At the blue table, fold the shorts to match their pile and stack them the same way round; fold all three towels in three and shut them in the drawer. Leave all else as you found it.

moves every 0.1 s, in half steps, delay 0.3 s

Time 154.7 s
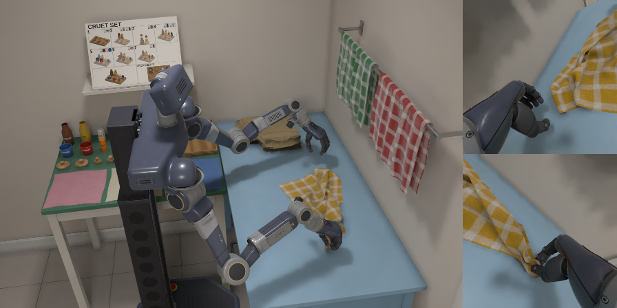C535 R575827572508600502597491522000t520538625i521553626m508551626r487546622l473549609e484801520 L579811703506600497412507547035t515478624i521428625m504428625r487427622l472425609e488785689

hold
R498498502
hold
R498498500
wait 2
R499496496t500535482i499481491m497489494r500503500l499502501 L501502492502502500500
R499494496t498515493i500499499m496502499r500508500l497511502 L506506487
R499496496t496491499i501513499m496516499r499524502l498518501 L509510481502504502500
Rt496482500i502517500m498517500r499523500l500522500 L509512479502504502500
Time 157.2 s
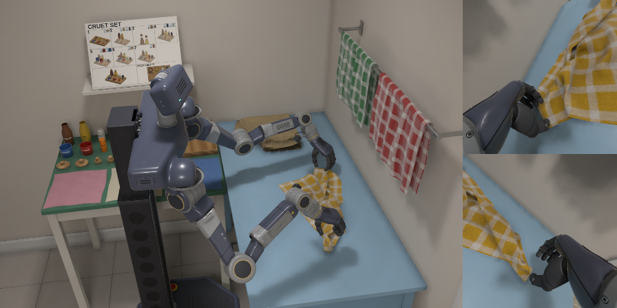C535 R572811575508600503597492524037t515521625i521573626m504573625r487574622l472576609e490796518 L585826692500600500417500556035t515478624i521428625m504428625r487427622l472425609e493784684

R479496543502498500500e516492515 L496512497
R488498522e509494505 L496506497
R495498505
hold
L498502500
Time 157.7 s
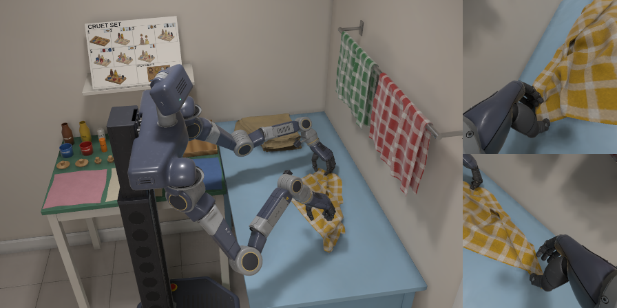C535 R565808590506600505596493527037t515521625i521573626m504573625r487574622l472576609e495794523 L585832691500600500417500556035t515478624i521428625m504428625r487427622l472425609e493785683

Li500499501m499500500
hold
L496502499
hold
hold
R500500498 Lm501500500
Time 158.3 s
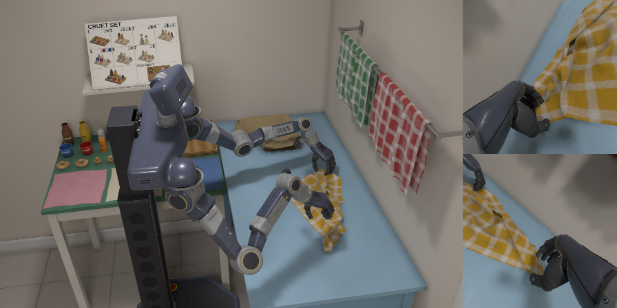C535 R564807591506600506596493527037t515521625i521573626m504573625r487574622l472576609e495794524 L585832691501600500417501556035t515478624i521428625m503428625r487427622l472425609e493784683

Li501498500
R498500500
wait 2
R494500513500498500500 Lt500496500i500504500m500504500r500506500l500505500
R490504527 L498502498
R483506542500498500500 Lt500496500i500504500m500504500r500506500l500505500
R479506553500498502500 L498502498t500497500i500505500m500504500r500506500l500505500
R479506557502496502500 L498502498t500497500m500504500r500506500l500505500
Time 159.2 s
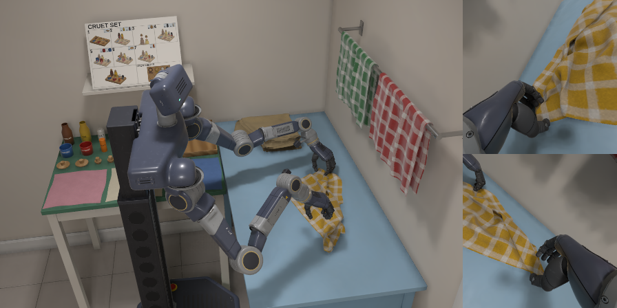C535 R564808592506600506596493528037t515521625i521573626m504573625r487574622l472576609e495794524 L585832691501600500417501556034t515478624i521429625m504429625r487428622l472426609e493785683

R479506555502496500500 Lt500497500i500505500m500505500r500506500l501506500
R477508555502496500500e516492527 L498502498t500496500i500505500m500505500r500506500l501506500
R479506557 Li500505500m500505500r500506500l500506500
R479506555502498502500 L498502500t500496500i500505500m500505500r500506500l500505500
R479508555502496502500 L498502500t500496500i500506500m500505500r500506500l500505500
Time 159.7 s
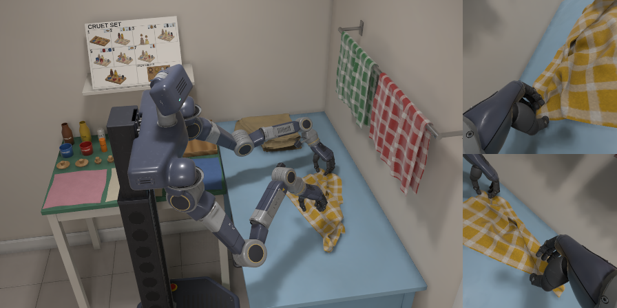C535 R559810606504600506595494530037t515521625i521573626m504573625r487574622l472576609e499794532 L586832691501600500417501556022t515472624i521435625m504436625r487439622l472435609e493784683

R479506557 L498502498t500495500i500506500m500505500r500506500l500506500
R479506555502496500500 Lt500494500i499507499m500505500r500506499l500506500
R479506555 L498504498t500494500i499508499m500505500r500505499l500506500
R479506555502498500500 Lt500493499i500508499m500505499l500505500
R479508555502496502500e513486536 L498504498t500498499i500506499m500506499
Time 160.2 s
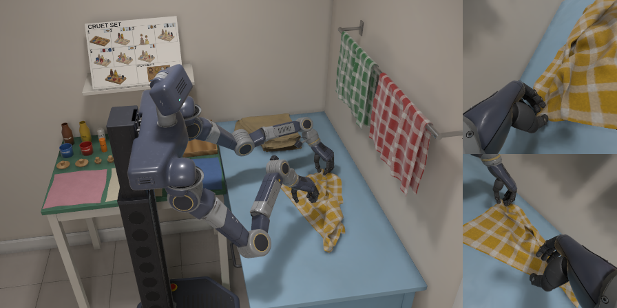C535 R554812622503600507594495533037t515521625i521573626m504573625r487574622l472576609e503792541 L586832690501600500417501556011t515468625i522441626m504443625r487448622l472444609e494784682

R479508555 L500504498i500506498m500506499
R479506555502496500500 L498504498i500506498m500506499
R479506555502496500500 Lt501488497i499504498m500502498
R479506555 Lt503473491i499510496m500504497
R479506553502498500500 Lt505461483i498517492m501508495
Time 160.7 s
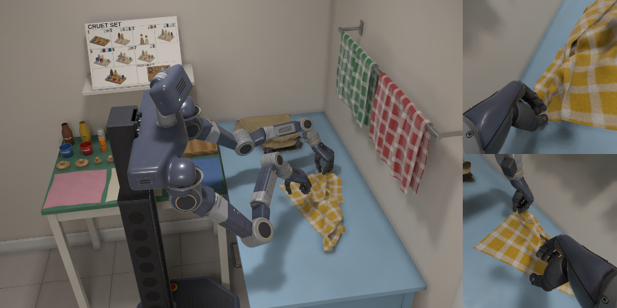C535 R549814638501600508593496536037t515521625i521573626m504573625r487574622l472576609e505790551 L587832690500600500417500556004t515468625i521448626m504449626r487453621l472451610e495783682

R483504542502496502500 Lt505462481i498519491m501510494
R488502526 Lm500511494
R494500513 Li498520490
Lt505465481i498521490m501511494
hold
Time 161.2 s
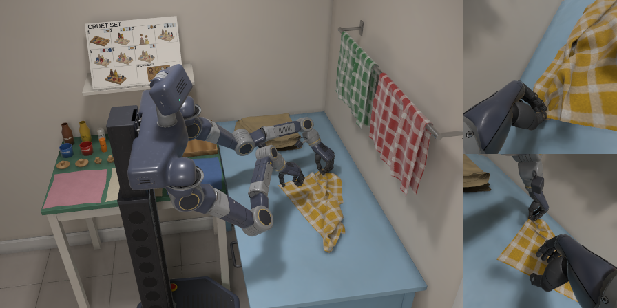C535 R544816653500600509592497539037t515521625i521573626m504573625r487574622l472576609e506787562 L587832690500600500417500556000t515461624i521449625m505449625r487453621l472451610e494783682

Li498522489m502511494
Lt505466481
hold
hold
hold
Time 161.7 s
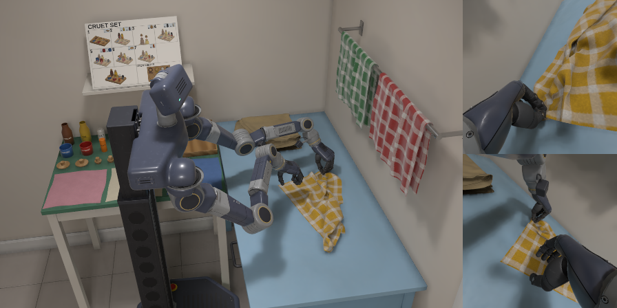C535 R543816655500600509592497539037t515521625i521573626m504573625r487574622l472576609e506786564 L587832690500600500417500556000t515459623i521449626m506449625r487453621l472451610e494783682

hold
hold
hold
hold
R497502506 L496498499
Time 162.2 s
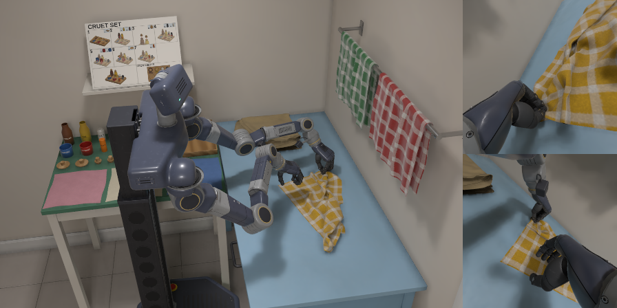C535 R543816655500600509592497539037t515521625i521573626m504573625r487574622l472576609e506786564 L587832690500600500417500556000t514458623i521450625m502449625r487453621l472451610e494783682

R498504516 L496494499
R498506526 L496490501
R499510530502500502500e502484525 L496484501
R497512530 L495482503
R498514528502500502500 L493484505
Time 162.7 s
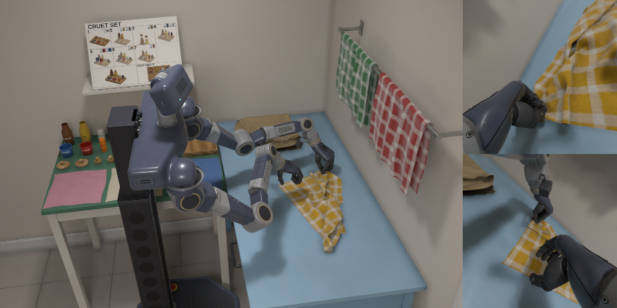C535 R543817657499600509592497539037t515521625i521573626m504573625r487574622l472576609e505786565 L587831690500600500417500556000t513457623i521452625m502449625r487453621l472451610e494783682

R498516526 L491484507
R498518526 L490484511
R496522524500500500500 L487486518
R497524520500500502500 L484486524
R498520516 L484488522
